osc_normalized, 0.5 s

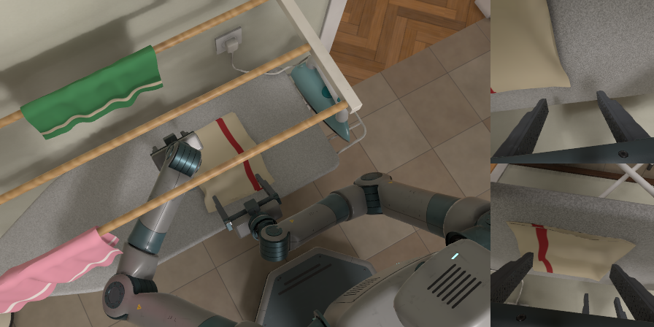R 499 130 937, 75 -1 -66, 1 100 0, 125. L 710 236 952, 52 2 -86, -4 100 0, 80. Camera 216 263 2295, 24 -13 -96, -48 -88 0

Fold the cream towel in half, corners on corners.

[-0.135, -0.421, 0.319, -0.006, -0.094, 0.001, -0.95, -0.301, -0.003, 0.300, 0.011, -0.229, 0.000, -0.25]
